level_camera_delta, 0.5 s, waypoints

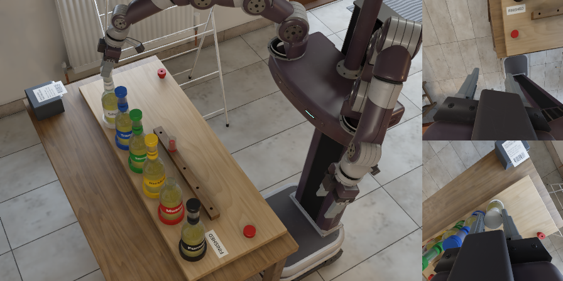R -323 1185 1293, -34 94 -5, -14 1 99, 40. L 357 1142 734, -20 98 -3, -17 -1 98, 60. Base. Camera 1478, 3 77 64, 100 -4 0

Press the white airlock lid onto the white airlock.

R501492500499500500490 L502500500500500500500 B500500500
